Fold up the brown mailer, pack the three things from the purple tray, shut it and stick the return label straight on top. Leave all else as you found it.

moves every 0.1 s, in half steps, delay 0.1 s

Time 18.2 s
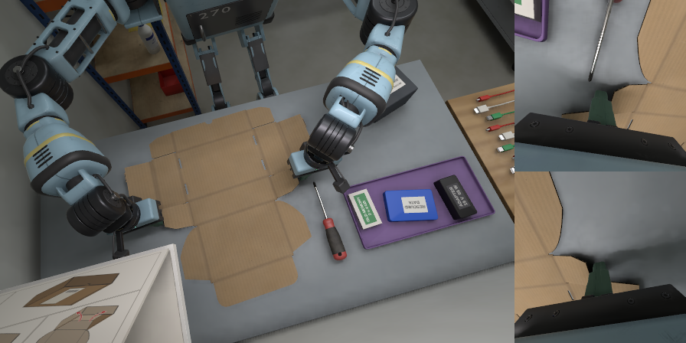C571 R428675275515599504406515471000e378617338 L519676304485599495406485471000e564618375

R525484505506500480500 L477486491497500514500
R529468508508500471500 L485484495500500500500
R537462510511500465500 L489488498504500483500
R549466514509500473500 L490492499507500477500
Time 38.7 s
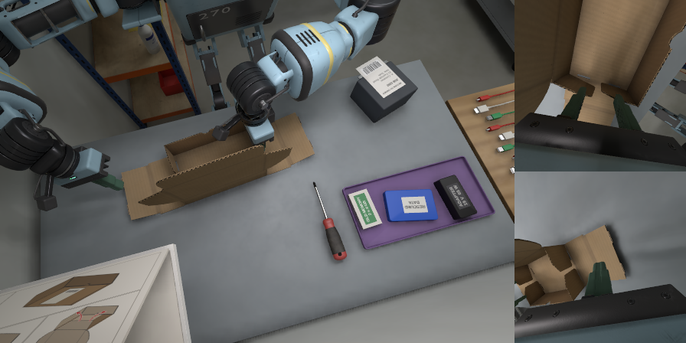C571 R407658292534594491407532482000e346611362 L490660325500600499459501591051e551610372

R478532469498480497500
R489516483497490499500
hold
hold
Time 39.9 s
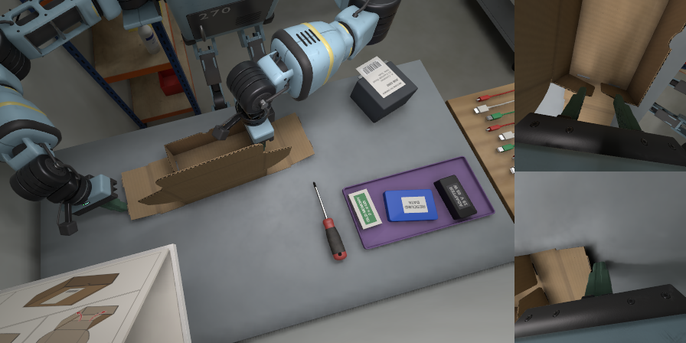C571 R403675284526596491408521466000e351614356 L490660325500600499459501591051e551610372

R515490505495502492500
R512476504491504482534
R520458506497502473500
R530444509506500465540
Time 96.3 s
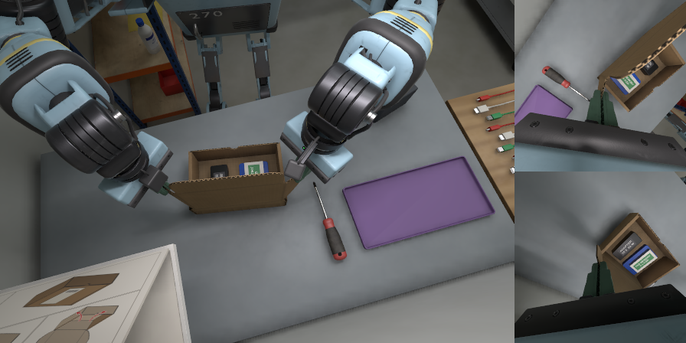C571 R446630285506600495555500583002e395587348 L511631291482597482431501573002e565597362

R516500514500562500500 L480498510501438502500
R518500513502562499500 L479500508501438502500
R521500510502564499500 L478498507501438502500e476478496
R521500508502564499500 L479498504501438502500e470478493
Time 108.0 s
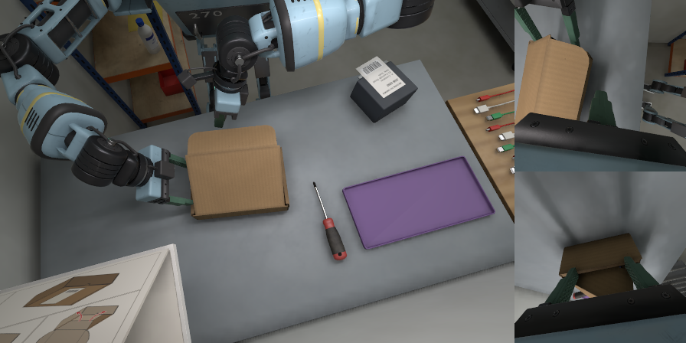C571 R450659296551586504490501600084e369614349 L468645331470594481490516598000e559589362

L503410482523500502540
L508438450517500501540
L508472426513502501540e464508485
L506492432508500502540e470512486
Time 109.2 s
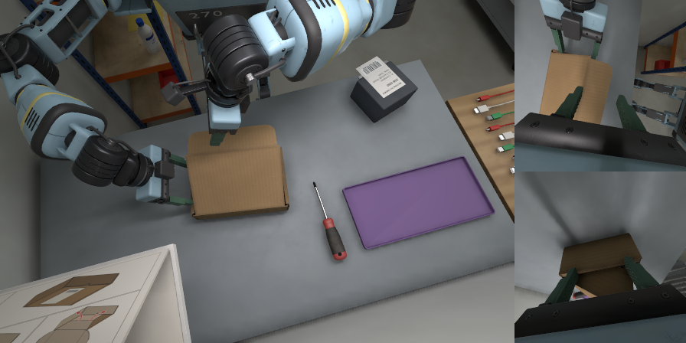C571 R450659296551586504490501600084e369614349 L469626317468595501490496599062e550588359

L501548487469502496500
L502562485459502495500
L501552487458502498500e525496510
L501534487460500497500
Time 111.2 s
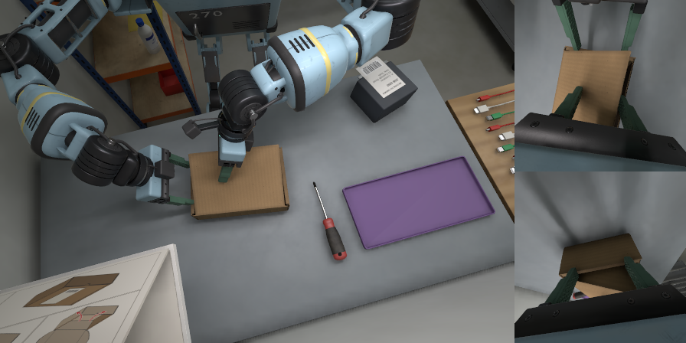C571 R450659296551586504490501600084e369614349 L470653304471592475491523597064e553598357

L499516517522500500500
L498516520523500502500
L498520523521502503507e495510496
L498524523520502502500e495514496
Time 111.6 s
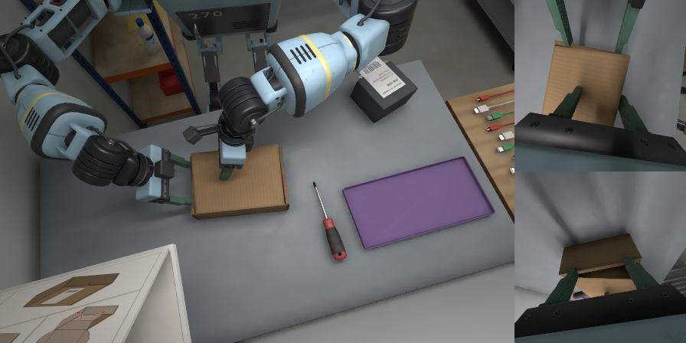C571 R450659296551586504490501600084e369614349 L470655307470594487491511599065e552601356

L496522517514500500500e495514496
L498522511
L499514506504500500500
L500510504
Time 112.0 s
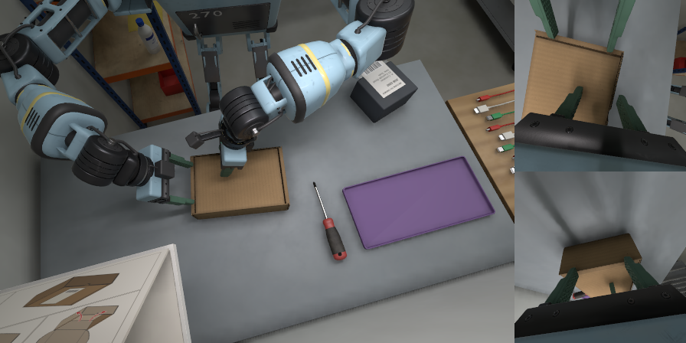C571 R450659296551586504490501600084e369614349 L469659310469595495491503600062e551603355

hold
hold
R502502503 L500492504
R502484503 L500472507
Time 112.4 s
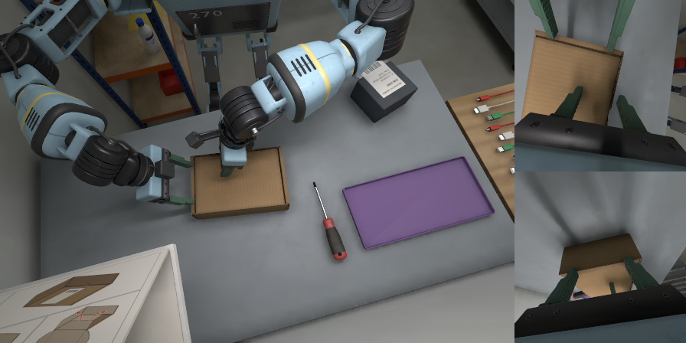C571 R450659296551586504490501600084e369614349 L469659310469595495491502600063e551603355

R503454501 L499438513
R500424500 L498414527501500502500e506454513
R500416500 L496416550e515448519
R500420500 L494432565e517454520
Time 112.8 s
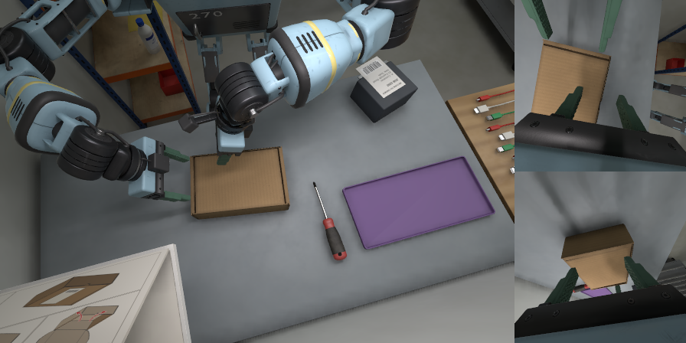C571 R451647296550586505490500599084e370610349 L469645315469595496491501600062e552597357

R500440500 L495452555
R500464500 L497468535
R500484500 L499486517
R501494497
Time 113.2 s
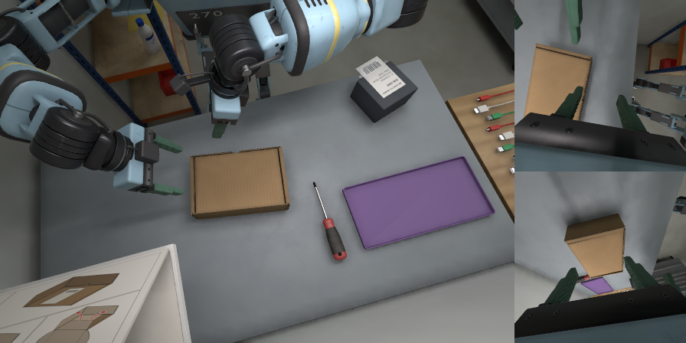C571 R451636296550586505490500599084e372604349 L468635326469595496491501600062e555589360

L500500500
hold
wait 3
L498502501
hold
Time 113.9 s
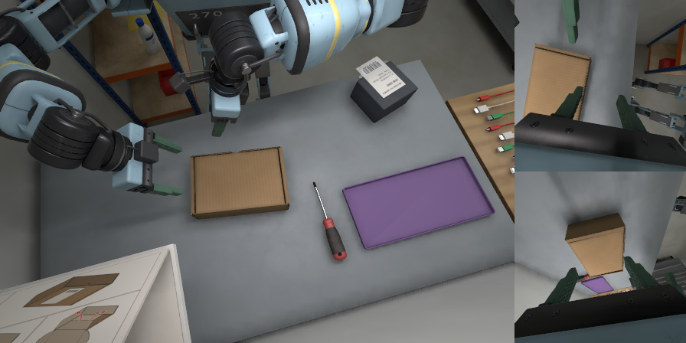C571 R451635296550586505490500599084e372604349 L468635326469595497491500600062e555589361

hold
hold
B500501503
B498504511
B496508523
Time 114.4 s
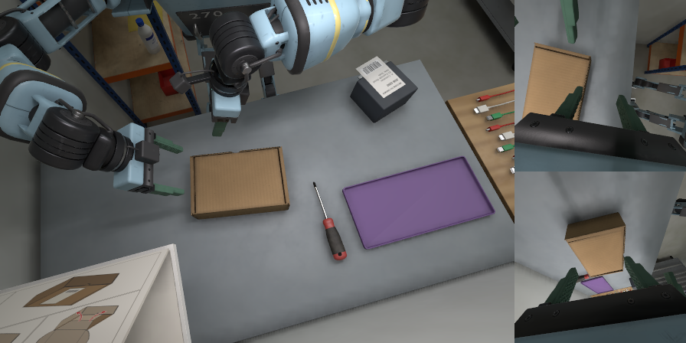C571 R452635296550586506489500599084e372604349 L469635326469595497490500600062e556589361

B494512536
B493516547
B491519556
B490521563
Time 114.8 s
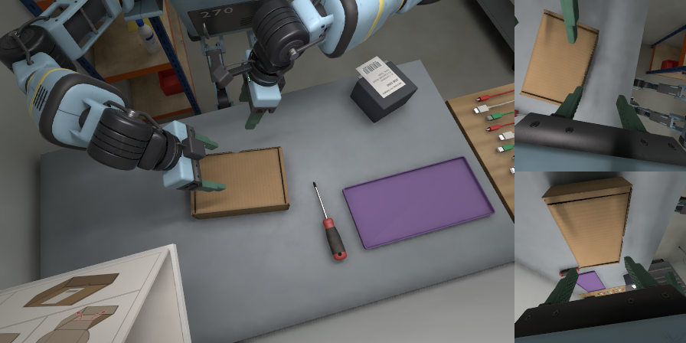C571 R476635299549586512477500597084e388604342 L489635331470595493478500598062e569589373

B488523569
B488524573
B487524575
B487524575
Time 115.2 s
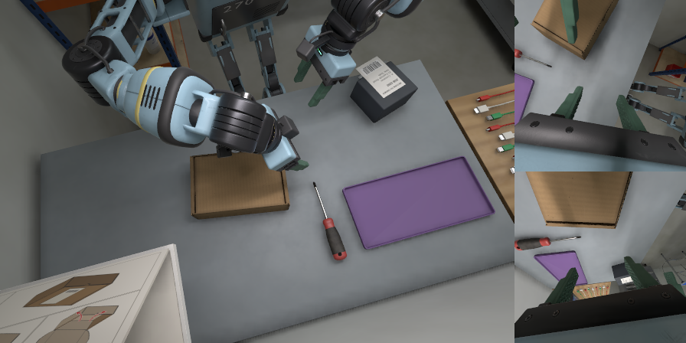C571 R517635311545586522457500590084e421604335 L524635345472595486458500591062e591589402

B488524573
B489522568
B490520561
R497500499 B491518553
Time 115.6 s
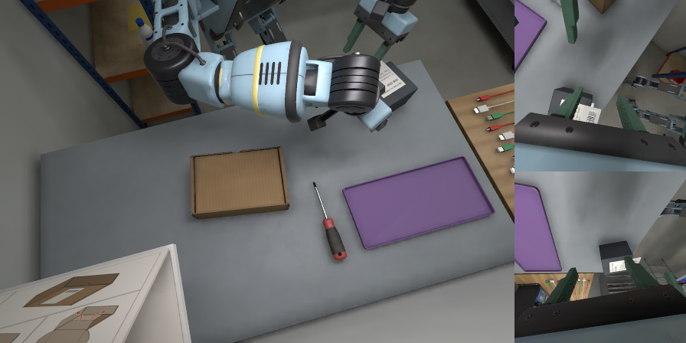C571 R555635332539587531438500579084e457604334 L554635367475595480439500579062e608589438

B493515544
B495511533
B497507521
B499503509
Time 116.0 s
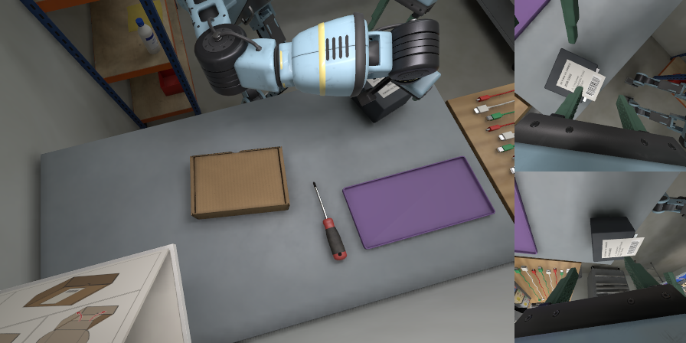C571 R575635347535587536429500570084e479603338 L569635382478595477430500571062e614589462

hold
hold
L493506507495500492472 B500500500
L485512517484502479500
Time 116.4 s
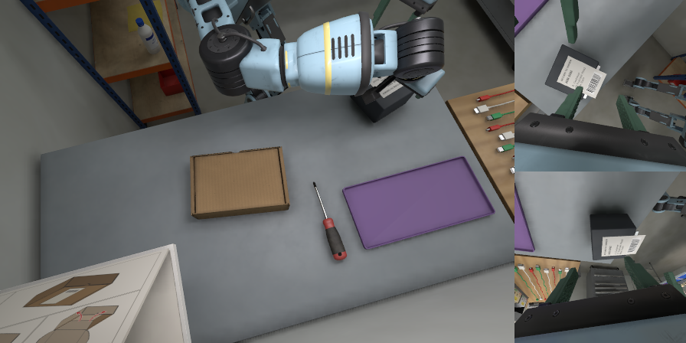C571 R575635348535586536429500570084e481604338 L569636382479595477429501571061e615589465

L472520530475502464500
L461528539468502449500
L457536544463504443500e465446494
L461536539462504444500e467480467
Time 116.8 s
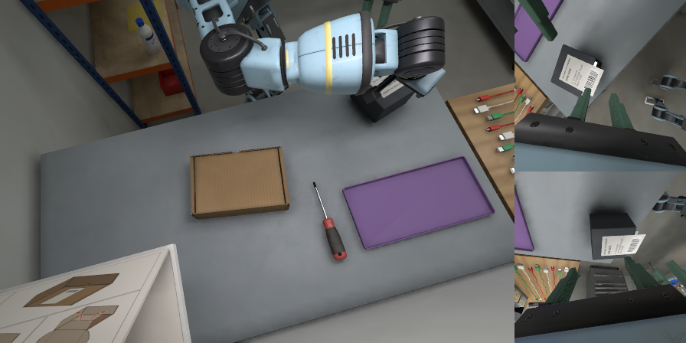C571 R576635348535586536428500570084e481604338 L563641389508590458437537568034e613581468

L481534515462504444500e461508439
L500532488464502447500
L508522479470502460500
L509514480481502474500
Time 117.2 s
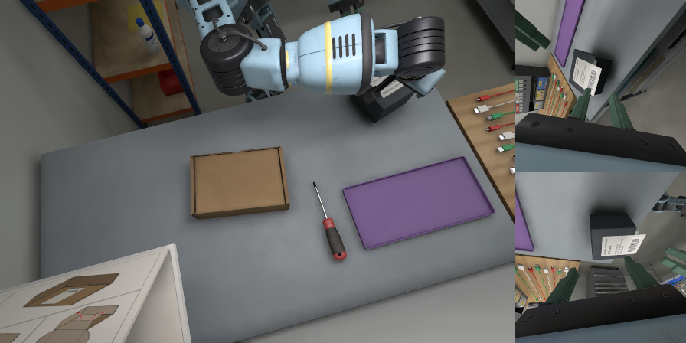C571 R576635348535586536428500570084e481604338 L560648391539565435462576553034e604579457

L507508488491502487500
hold
hold
hold
L506510491500500500492
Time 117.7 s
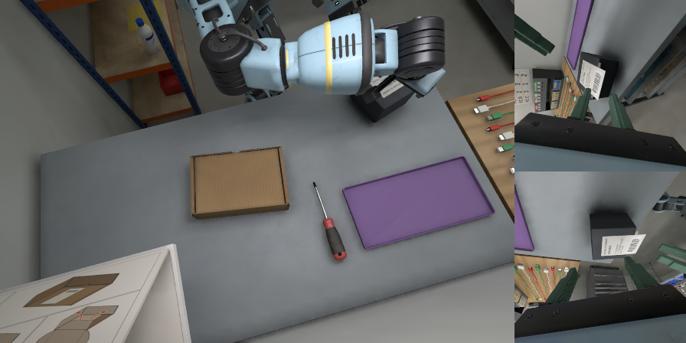C571 R576635348535586536428500570084e481604338 L561650389544557431469582549034e600580452

L515520483
L520528475
L523530469
L521526470e506518494
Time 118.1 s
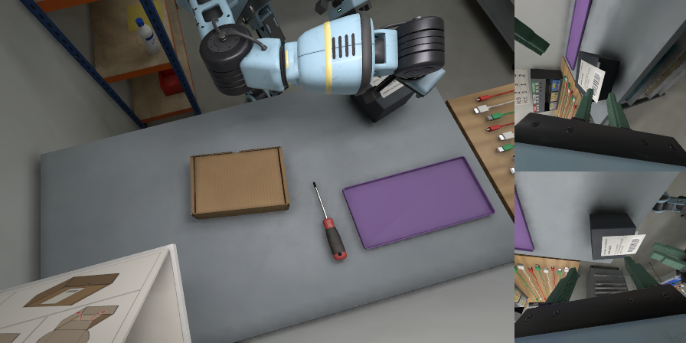C571 R576635348535586536428500570084e481604338 L564653386544557431469582549026e601583451

L519514474e501506497
L515508476
L511506481
L508504490
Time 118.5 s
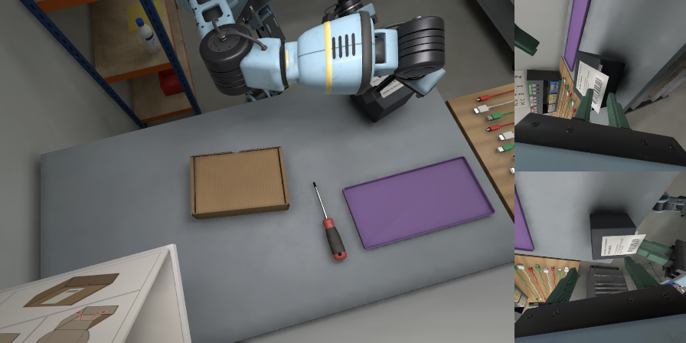C571 R576635348535586536428500570084e481603338 L568657379544557431470582549026e602586450

L502500496500500500474
hold
hold
hold
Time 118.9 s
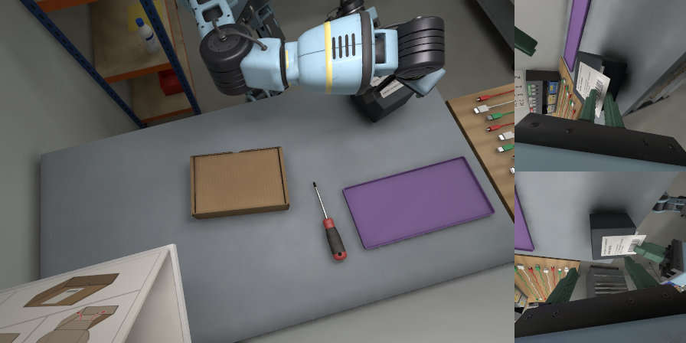C571 R576635348535586536428500570084e481604338 L569658378544558431469582549008e602587450

hold
hold
L500500500
L502488499
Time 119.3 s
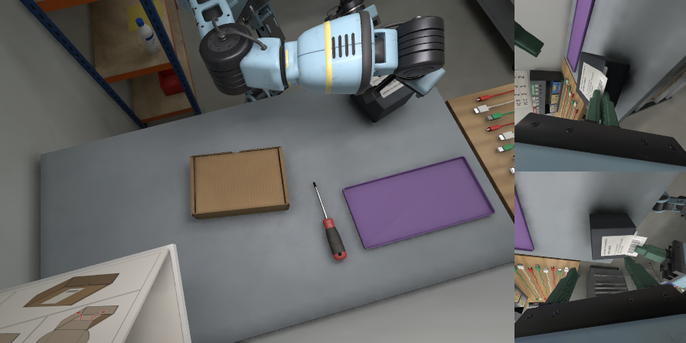C571 R576635348535586536428500570084e481604338 L569656378544556430470583547004e602586450

L501480497
L501468497
L504450495
L504444495e499466524
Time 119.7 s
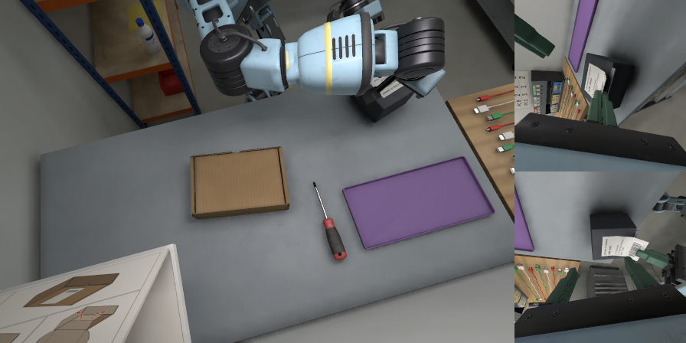C571 R576635348535586536428500570084e481604338 L569651377544557431470582548000e602583453

L501436497e503468527
L497432502e512488523
L497444507e512494519
L497464507
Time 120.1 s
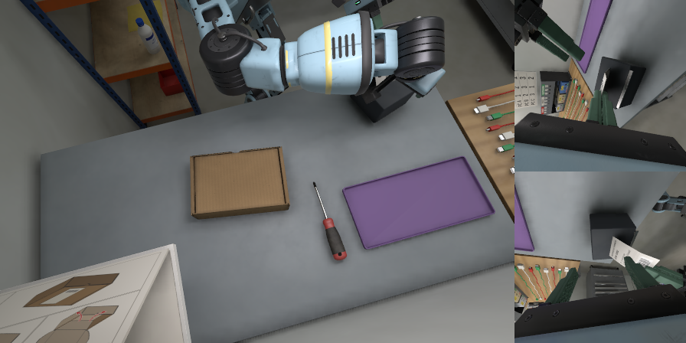C571 R576635348535586536428500570084e481603338 L569637377543558431469582549000e603578458

L498482504
hold
hold
hold
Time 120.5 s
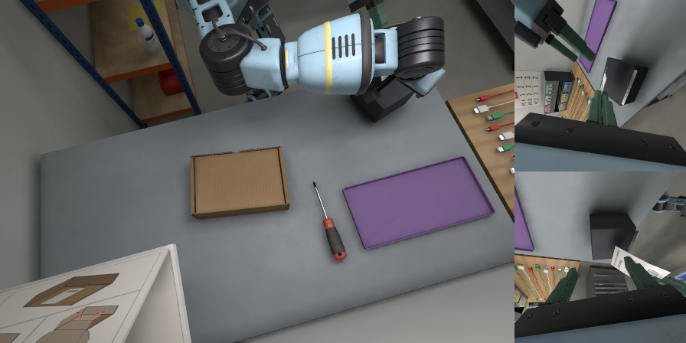C571 R576635348535586536428500570084e481604338 L569632378544558431469582549000e604576460

B500498493
B501495481
B502491468
B502488456
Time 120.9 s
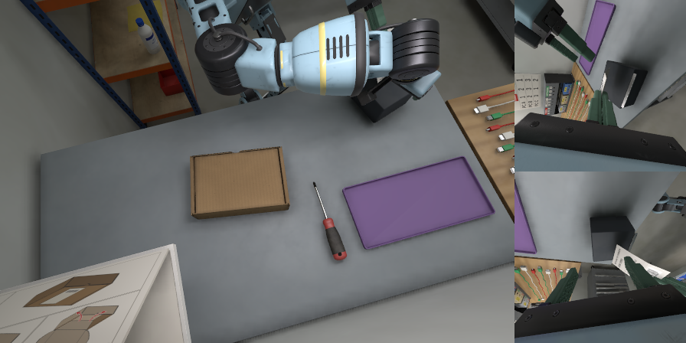C571 R572635346536587535430500572084e477603338 L566632375542558430471582549000e603576456

B502485445
B502483436
B503481431
B503480428
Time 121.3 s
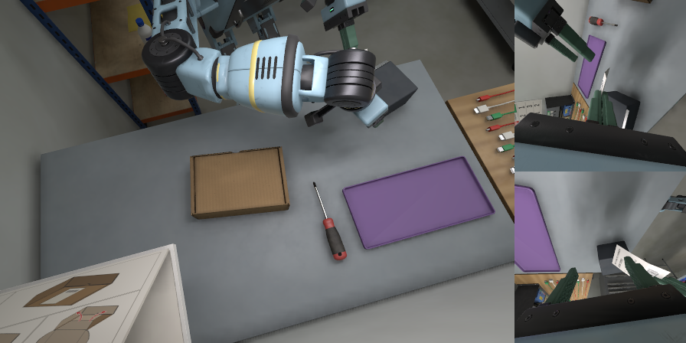C571 R546635329541586529443500582084e451603337 L545632359530558424479582554000e595576433

B503480427
B503480428
B502482433
B502484440
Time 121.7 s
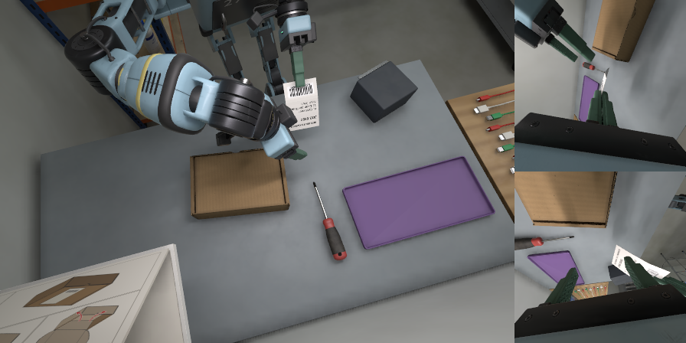C571 R506635313547586519462500593084e416604342 L512632343512558419491582557000e577576404

B502486449
B502489459
B501492471
B501496485
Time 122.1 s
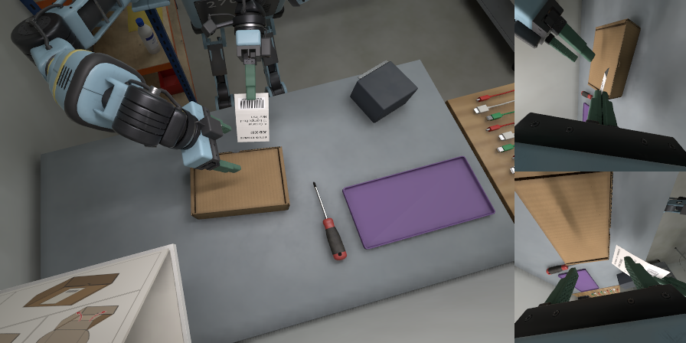C571 R476635308549586511478500598084e392604351 L486632336499558418501582558000e560576386

hold
hold
hold
hold
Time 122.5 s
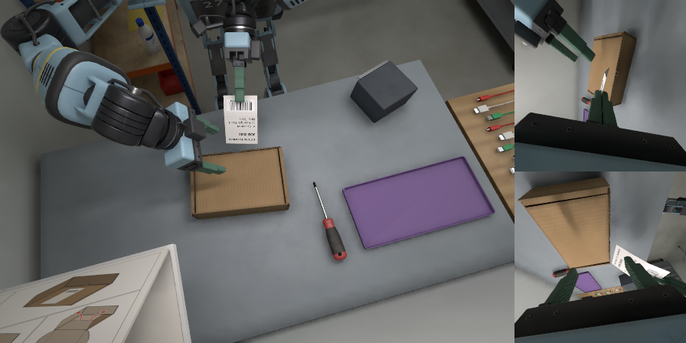C571 R471635307549586510480500598084e388604353 L483632335497558418502582558000e558576383

L498500501
hold
hold
R488502493499502503460 L498500489500498500500
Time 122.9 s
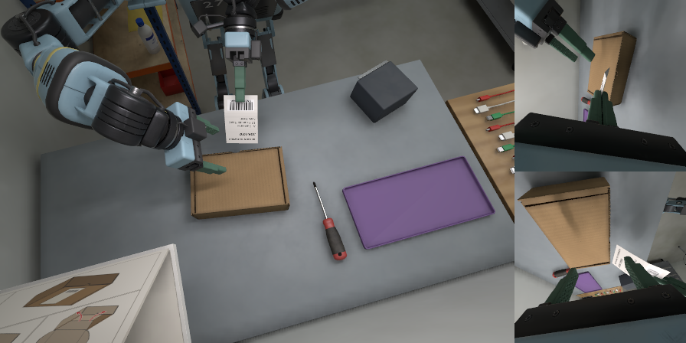C571 R471635307549586510480500598084e388604353 L482632336497558418502582558000e558576383

R475506483499502506460 L493502474
R455512470498504511460 L484504453500494500500
R438516459498506515460 L480504435500492500500
R429518453498508520460 L478504424500490500500
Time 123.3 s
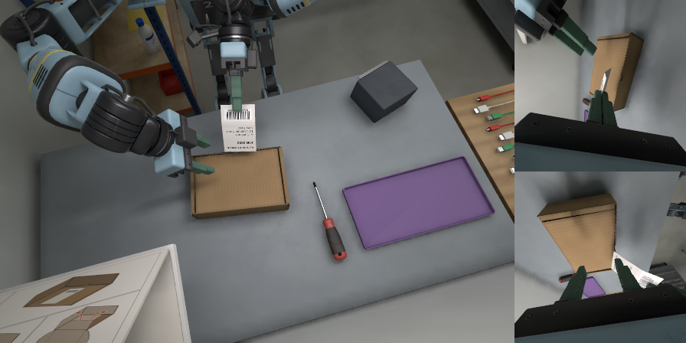C571 R464637302544589508483500599044e387603353 L480633328500558418500582558000e555578382

R427518449498508520463 L477502420500490500500e453518482
R428518451497508518500 L478504421498490501500e452520484
R434518457497508518500 L480504427498492501500e455520486
R451514467497506514500 L484502449500494500500
